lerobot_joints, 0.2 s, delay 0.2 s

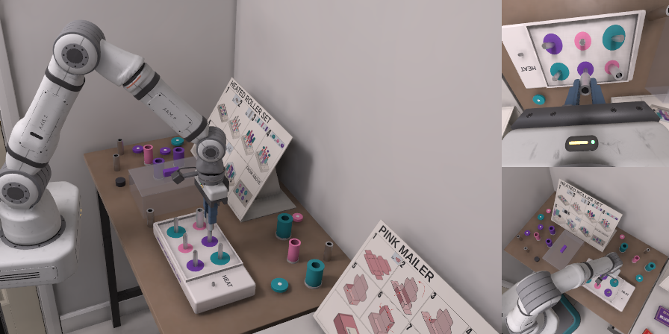R joints 10 21 114 0 45 -25, 522 -82 133, 0 0 -100, -25 97 0, 19. Torso joints 524. Base. Camera 349 -1252 1085, 19 81 -56, 98 -19 5
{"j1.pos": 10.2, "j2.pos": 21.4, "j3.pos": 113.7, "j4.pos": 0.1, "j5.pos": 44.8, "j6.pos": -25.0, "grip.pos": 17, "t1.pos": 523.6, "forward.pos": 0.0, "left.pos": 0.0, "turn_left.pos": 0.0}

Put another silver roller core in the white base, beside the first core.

{"j1.pos": 10.2, "j2.pos": 24.6, "j3.pos": 115.1, "j4.pos": 0.1, "j5.pos": 40.2, "j6.pos": -25.0, "grip.pos": 0, "t1.pos": 523.6, "forward.pos": 0.1, "left.pos": 0.0, "turn_left.pos": 0.0}
